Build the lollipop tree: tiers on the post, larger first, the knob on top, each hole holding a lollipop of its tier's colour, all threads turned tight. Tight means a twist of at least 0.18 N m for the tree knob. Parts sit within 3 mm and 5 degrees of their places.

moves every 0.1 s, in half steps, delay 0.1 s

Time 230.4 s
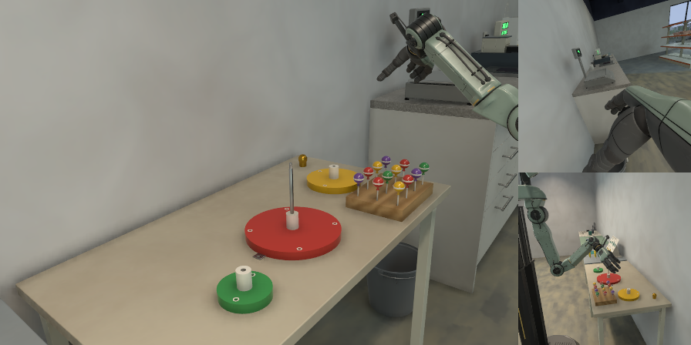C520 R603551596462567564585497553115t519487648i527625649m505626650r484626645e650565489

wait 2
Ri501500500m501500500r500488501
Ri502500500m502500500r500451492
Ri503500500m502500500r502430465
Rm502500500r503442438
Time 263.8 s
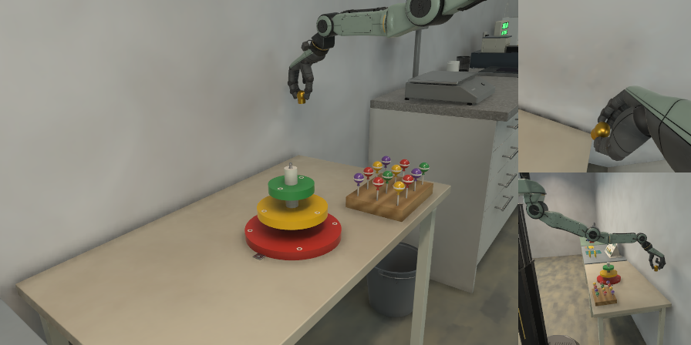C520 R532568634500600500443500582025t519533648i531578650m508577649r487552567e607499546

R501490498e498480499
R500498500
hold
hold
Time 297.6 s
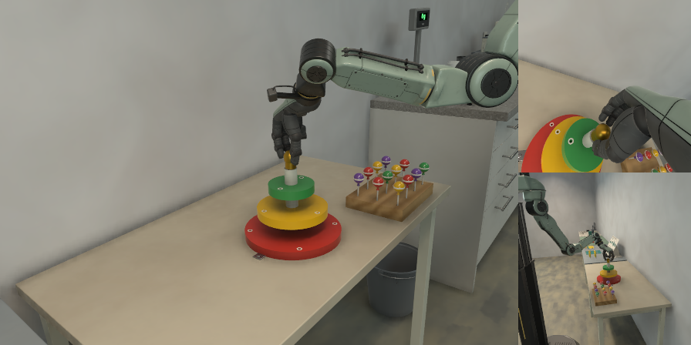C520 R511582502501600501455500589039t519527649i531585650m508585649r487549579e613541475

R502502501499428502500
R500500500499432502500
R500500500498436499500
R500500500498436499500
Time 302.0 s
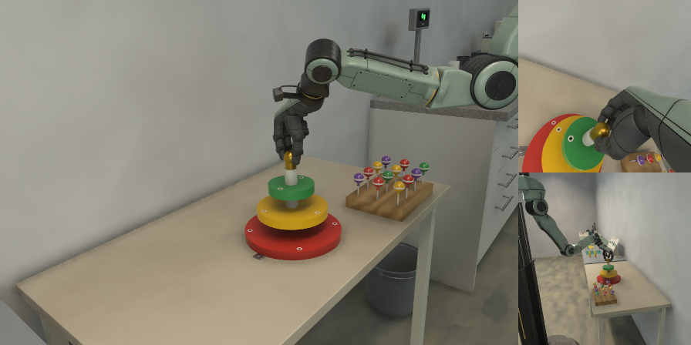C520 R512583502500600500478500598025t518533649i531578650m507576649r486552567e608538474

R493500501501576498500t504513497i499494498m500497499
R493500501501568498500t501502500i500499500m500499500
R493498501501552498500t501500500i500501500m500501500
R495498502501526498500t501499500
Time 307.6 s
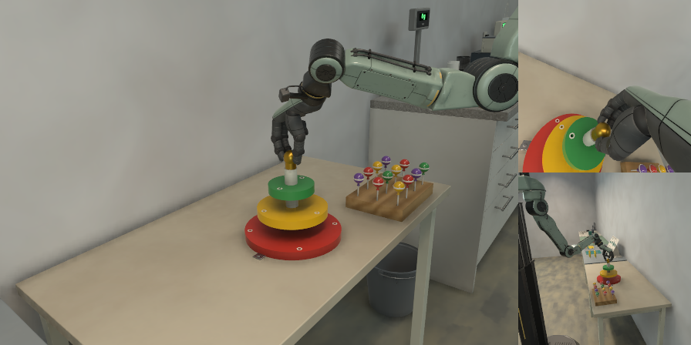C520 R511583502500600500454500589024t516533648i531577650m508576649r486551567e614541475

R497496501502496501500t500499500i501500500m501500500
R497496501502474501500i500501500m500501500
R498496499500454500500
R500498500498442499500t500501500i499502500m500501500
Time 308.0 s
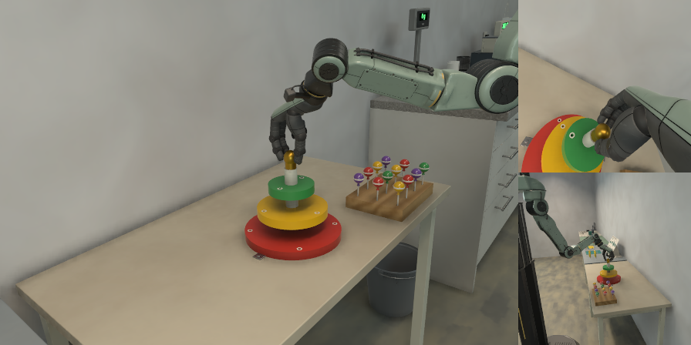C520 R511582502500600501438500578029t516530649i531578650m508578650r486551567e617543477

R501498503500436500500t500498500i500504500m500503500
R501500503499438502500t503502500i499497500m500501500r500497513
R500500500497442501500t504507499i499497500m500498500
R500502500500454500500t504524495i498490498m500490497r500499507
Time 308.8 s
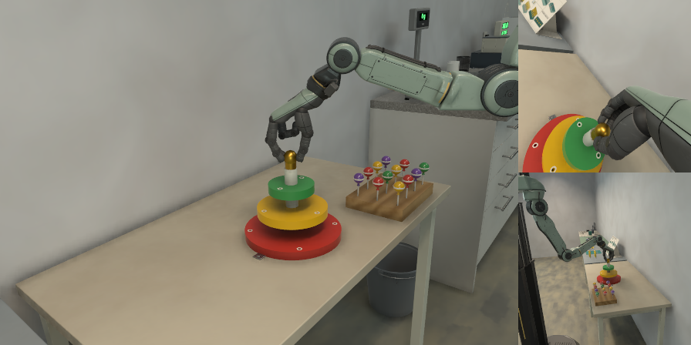C520 R511582502500600500405500531024t520534648i531577649m507577649r486549575e623546482

R497502501500530500500t503540484r500501497
R497502501500550500500m499482493r500501497
R496502503500562500500t504539484i497481493r500501497
R498502504500568500500t507537485i498483494m499482492r500501497
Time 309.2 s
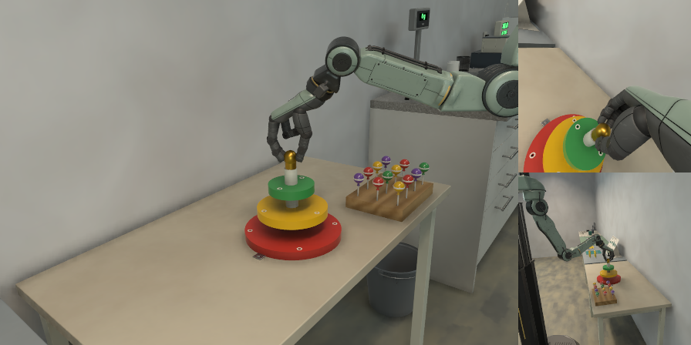C520 R511582502500600500416500554024t515534648i531576649m508578649r486550571e622546480

R500502504502566501500t508535487i498485495m500483493r500501497
R500502504503562499500t510534488i498486495m500483493r500501498
R500502504501548498500t512533489i497488496m499484494
R500500504501524498500t513532489i497489496
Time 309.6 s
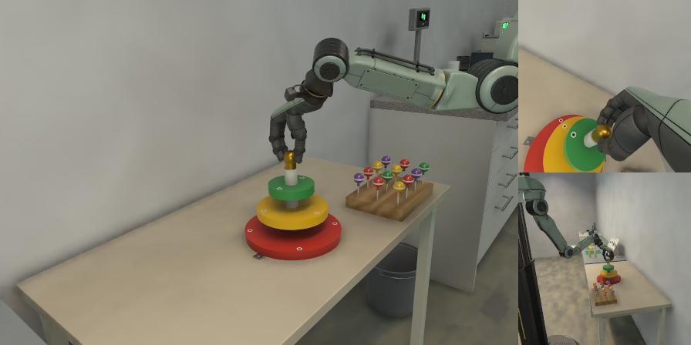C520 R511582502500600500451500587023t511534648i532573649m509579649r486552568e614541475

R503500504t514531490
R503500504500504500500t515531490i497490497
Rm498484494
Rt516530491
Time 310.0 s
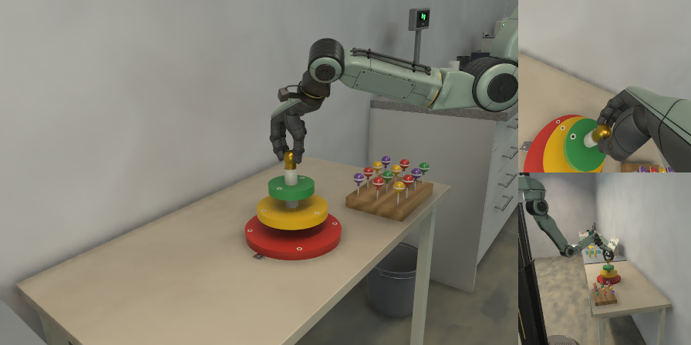C520 R511582502500600500453500588024t511534648i531574649m509579650r486552568e613541475

R500500500500500500500
Rt517530490
hold
hold
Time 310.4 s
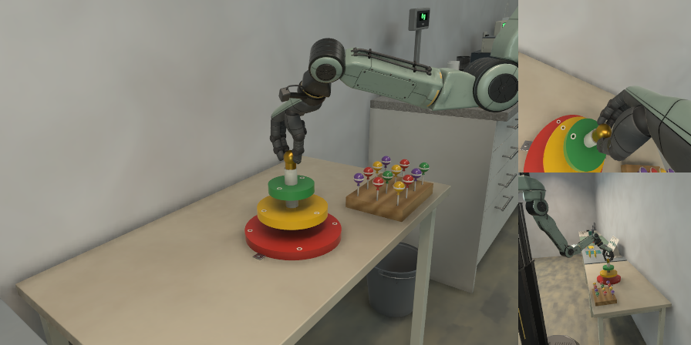C520 R511582502500600500452499588024t513533648i531574649m508579650r486552568e614541475

R500500500500500500500
hold
Rt516530490
hold
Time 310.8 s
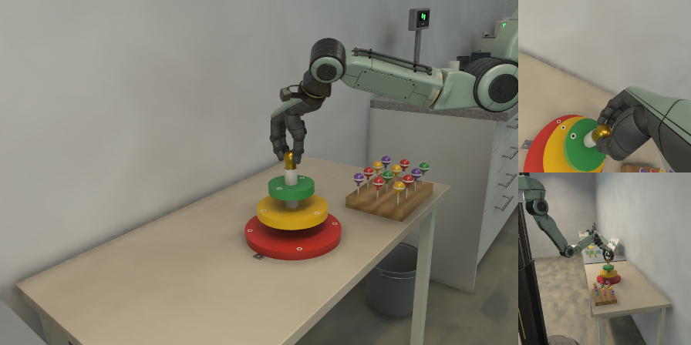C520 R511582502500600501451499587024t515533648i531574649m508579650r486552568e614541475

Rt513523493i498492497m499488495
R501500503500506500500t504508499i499497499m500496499
R503500504500508500500t499500500i500501500m501500500
Rt499500500m500501500
R503502504t500500499i500501500
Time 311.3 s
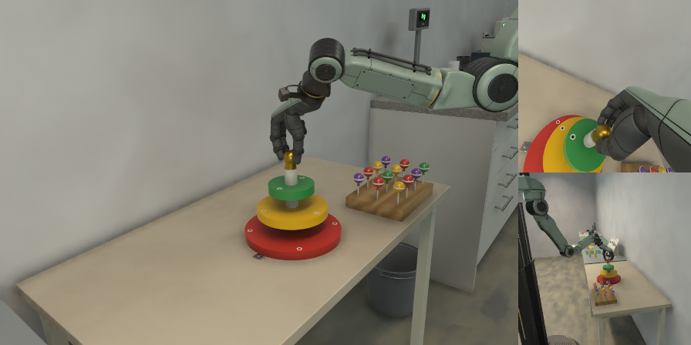C520 R511582502500600501454499589028t514531649i531576650m509580650r486552568e613541475

Ri500501500m499501500
R502500501500502500500t500498500i500503500m500503500
Rt502495500i500508500m500506500r500499503
R500500500t504492500i500512500m500508500r500499506
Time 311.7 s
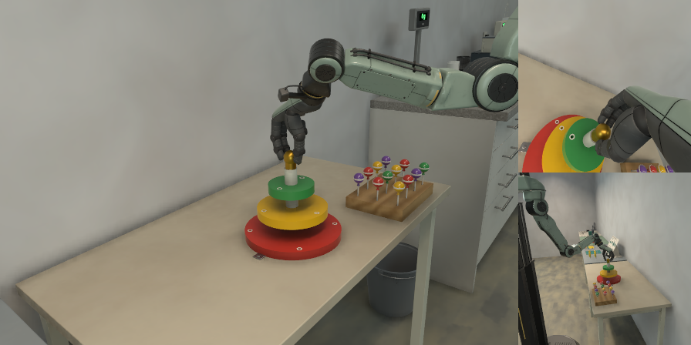C520 R511582502500600501455499589034t515528648i531580650m508583650r486551568e613541475

Rt504495500i500508500m500505500r500499506
Rt503498500i500503500m500502500r500499507
Rt501501500r500499506
R500498500t501501500r500498505
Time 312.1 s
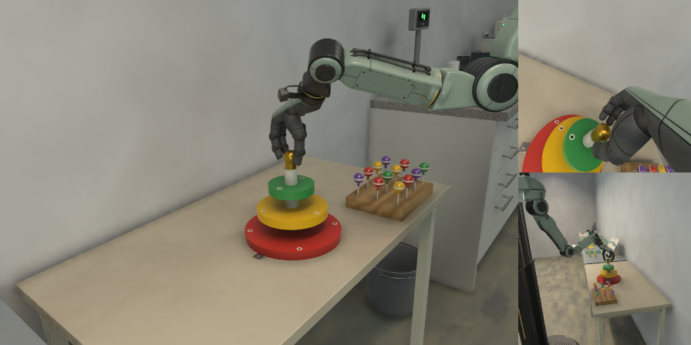C520 R511582502500600501455499589045t519524648i531588650m508588650r486549577e613541475

R500486500
R502474501499500497500
R513478511502500492500
R528490525504502487500i500499500m500498500
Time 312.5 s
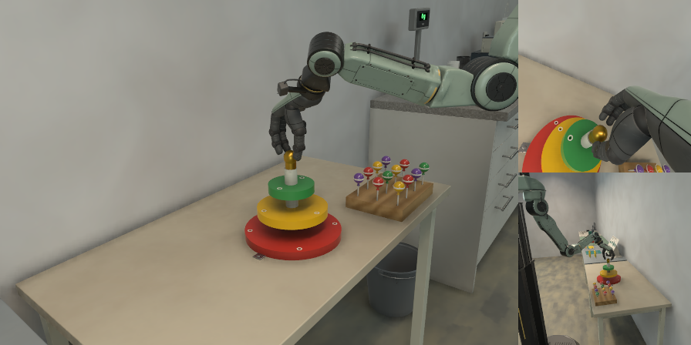C520 R512578503503600501455500589044t519524648i531588650m508588650r486548580e612541475

R545506540508502479500t500502500
R558520553510502471500t501511498i499495499m500495498r500501498
R563530558511502470500t500501500i500499500m500499500r501500500
R563536558512500470500t501506500i500497500m500496500r500500499
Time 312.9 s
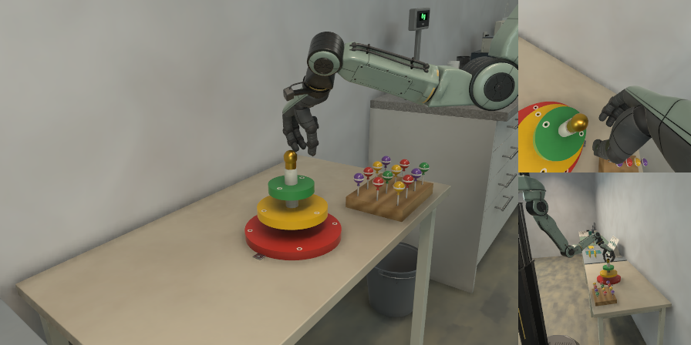C520 R525582514521597507456503590035t520531647i530584649m508584649r486549579e614541478

R563540558513500469500t500495501i500502501m500502501r500500501
R558542558513498469500
R558544558514498471500
R559546556516498472500
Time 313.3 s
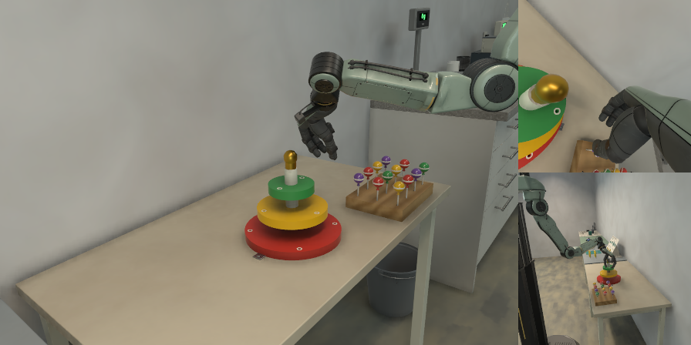C520 R540591527543589516456505590041t520526648i530586650m508586650r486549580e617543481

R559546556518498473500
R562546555517496475500
R561544552519496476500
R561542548518498478500
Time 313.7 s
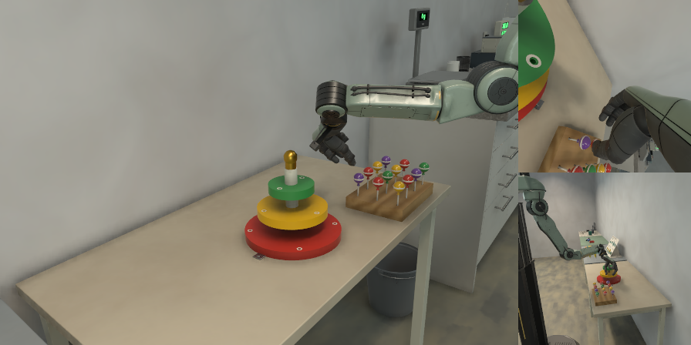C520 R554601540560575528455502589041t520526648i530586650m508586650r486549580e621545482

R547532536513498482500
R531522522508498488500
R515512510504498496500
hold
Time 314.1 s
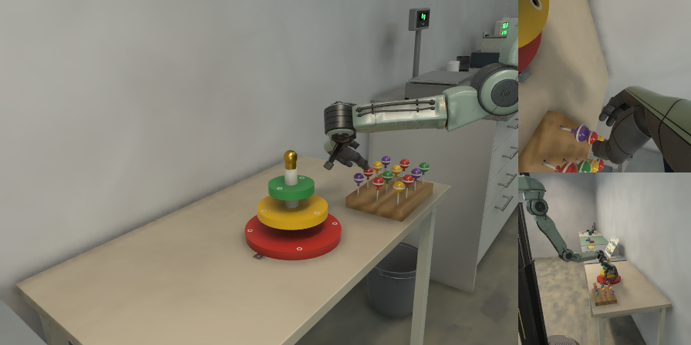C520 R562606546566567534454500589041t520526648i530586650m508586650r486549580e623546483

hold
hold
hold
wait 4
R513512509
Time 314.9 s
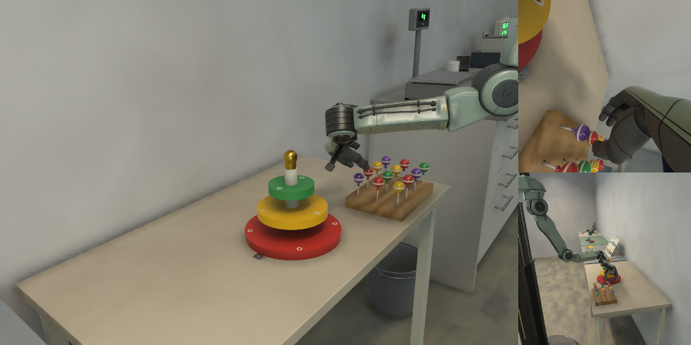C520 R562606546566567534454500589041t520526648i530586650m508586650r486549580e623546483

R527524518
R533532519
R533532519t500501500i500498500m500498500
R525524512t500505500i500494500m500495500
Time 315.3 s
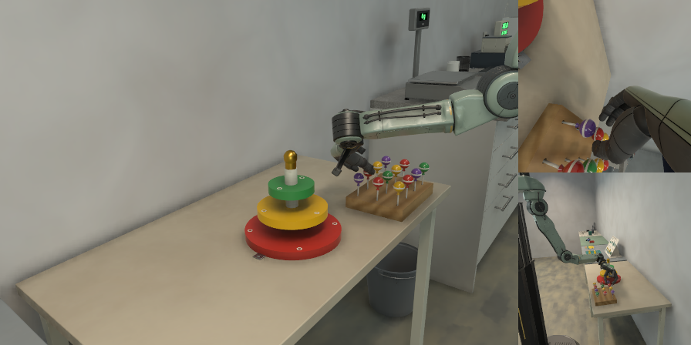C520 R569612550566567534454500589041t520526648i530586650m508586650r486549580e628548484

R514514507t500508500i500491500m500492500
R507506504t500510500i500489500m500490500
Rt500509501i500494500m500495500
Rt500499501i500498500m500495500
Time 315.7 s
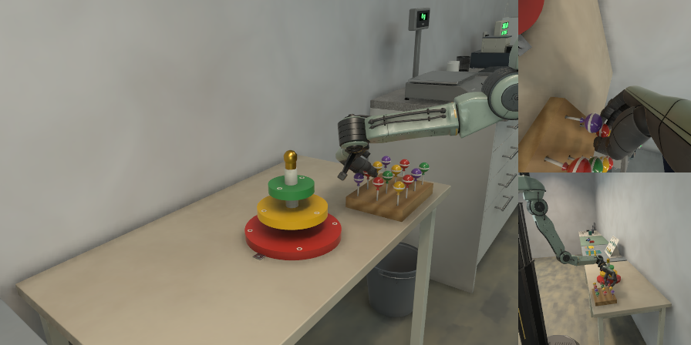C520 R571614551566567534454500589023t520534649i531576651m508576650r486549580e629548484

Rt500502499i500497499m500499499
Rt501508497i499494498m500496498r500500497
Rt502514496i499493498m500496498r500500496
hold
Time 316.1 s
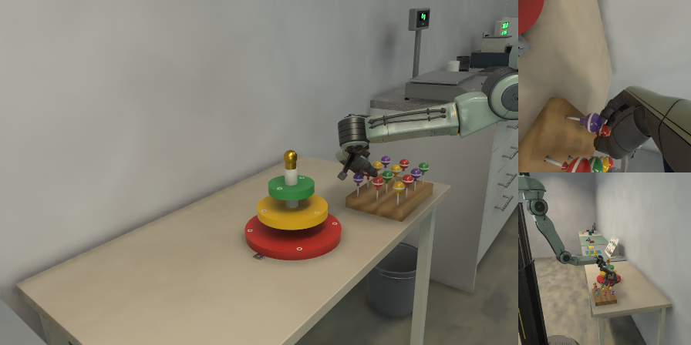C520 R571614551566567534454500589021t520535648i531575650m508575649r486549577e629548484

Rt501514496i499491498m500494498r500500497
R500494500r500500497
R500478500r500500497
R500462500r500501497
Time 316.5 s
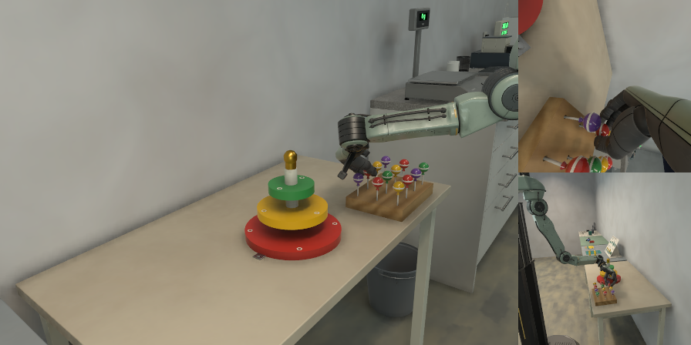C520 R571612551566567534454500589020t519535648i531574650m508575649r486549573e630548484

R500448500
R501438494501496498500r500501497
R500432473501484498500
R495436446501474498500r500501497
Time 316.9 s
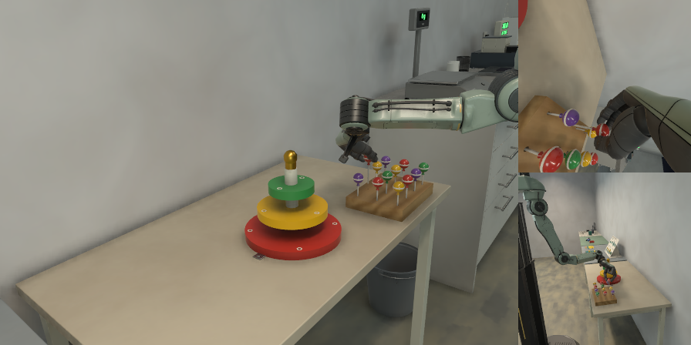C520 R570598548564567538449500586020t519535648i531574650m508575649r486550570e635550481

R488450420501470498500
R480468405501468498500
R471484401501466498500
R462494401500466500500
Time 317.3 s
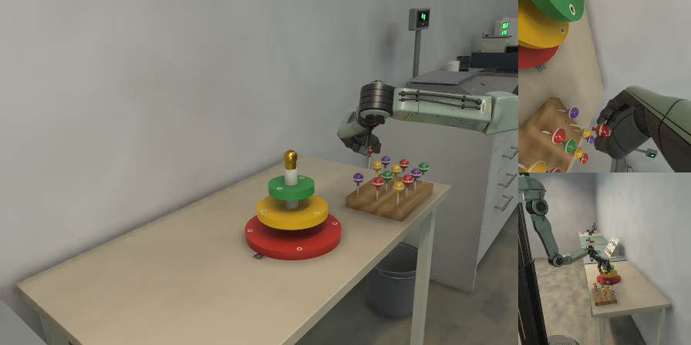C520 R565590530553566553429499571020t519535648i531574650m508575649r486551568e644553475

R456500403498466499500t503513496r500501499
R454504404498466499500
R450508406498468499500
R446512411498468499500
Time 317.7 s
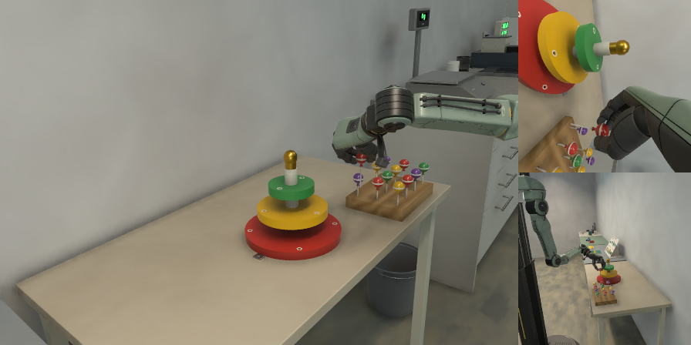C520 R554591509538566565414500551020t520535648i531574650m508574649r486552567e645553471

R440516413500466500500
R439520416500466500500
R434520421497466501500
R432522424497464501500
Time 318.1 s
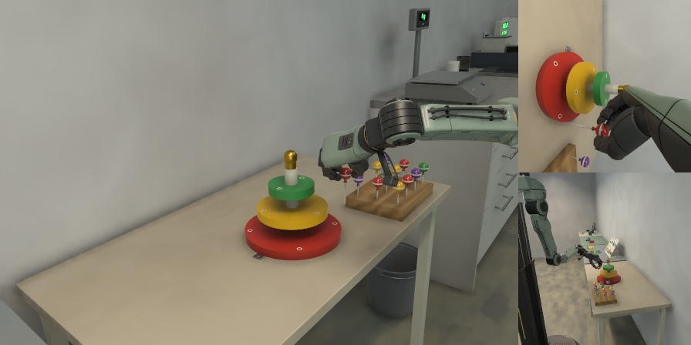C520 R540594491521566572404500527020t520535648i531574650m508574649r486552567e641552468

R431526428497464501500
R427532431497464501500
R425534439497466501500
R432536449497468501500
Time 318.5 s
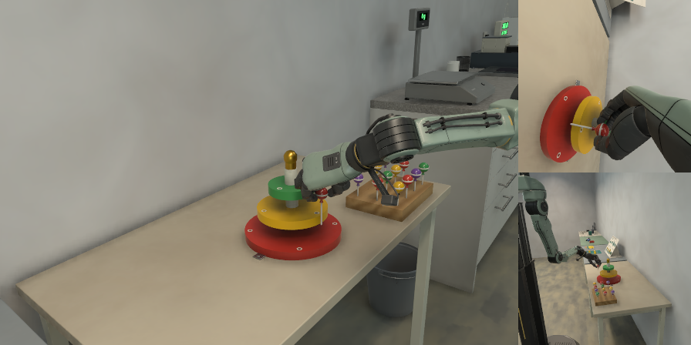C520 R523600477502566575400501502020t520535648i531574650m508574649r486552567e634550464

R449536464499474502500
R469530481499482502500
R487518491497490501500
hold
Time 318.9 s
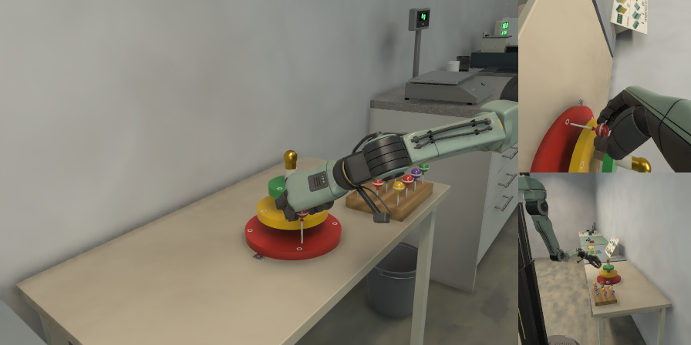C520 R515606472491566574401500488020t520535648i531574650m508574649r486552567e630548463

hold
hold
hold
hold
hold
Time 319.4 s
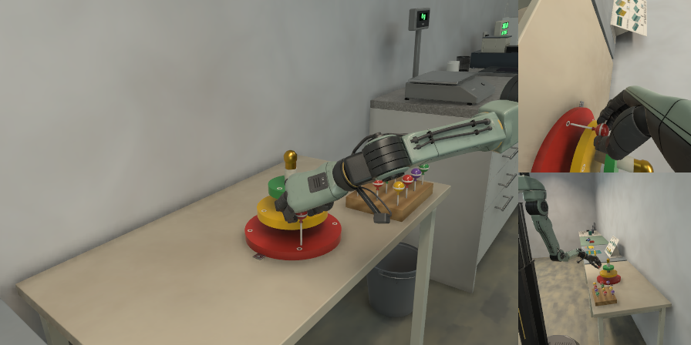C520 R515607472491567574401500488020t520535648i531574650m508574649r486552567e630548463

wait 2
R498506504
R496512507
R494512508
R495510506
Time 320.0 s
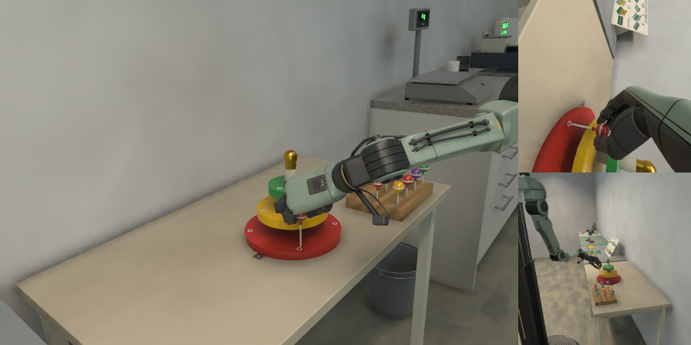C520 R514609473491567574401500488020t520535648i531574650m508574649r486552567e629548463

R498510504
R498510504
R499510502
R500514500
